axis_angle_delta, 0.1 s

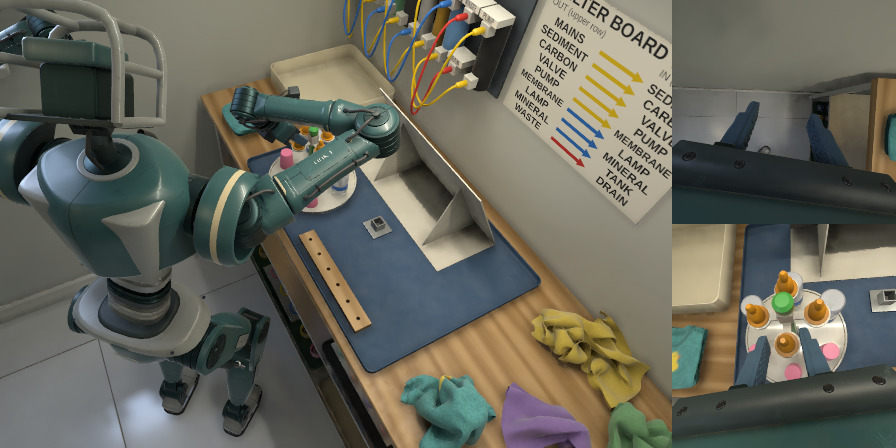R 425 -200 1051, 52 -36 -77, -57 -82 0, 36. L 398 391 1091, 35 24 -91, 57 -82 0, 59. Base. Camera -414 -508 1877, 59 13 -80, 29 -96 6

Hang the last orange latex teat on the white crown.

right position: -1.5 1.0 3.3; rotation: -0.12 0.15 0.98 0.1; gripper: 7.0
left position: 0.0 0.0 0.0; gripper: 5.9
base: 0.0 0.0 0.0
